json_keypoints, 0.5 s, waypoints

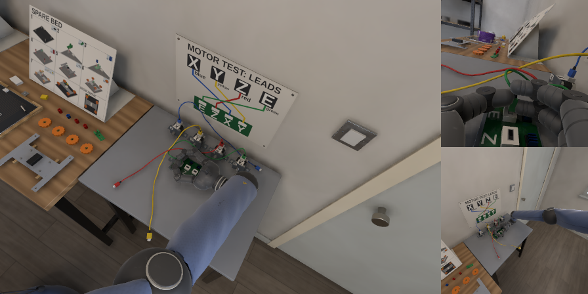R 878 -285 41, 13 98 -13, 98 -11 16, 0, tips 0 -12 158, 15 3 159, -15 10 160. Base. Camera 493 -522 838, 54 12 -83, 43 -89 15
{"arm": {"points": [862.0, -402.9, 56.8, 868.0, -283.9, 39.4, 887.6, -286.1, 42.6], "thumb": [0.0, -12.2, 157.9], "index": [15.2, 3.4, 159.2], "middle": [-15.2, 9.7, 160.1]}, "base": [0.0, 0.0, 0.000]}

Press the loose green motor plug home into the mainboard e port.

{"arm": {"points": [857.8, -403.7, 41.7, 863.5, -284.7, 24.6, 883.1, -286.8, 27.6], "thumb": [0.0, 5.2, 146.5], "index": [15.2, -9.4, 150.3], "middle": [-15.2, -6.1, 150.5]}}
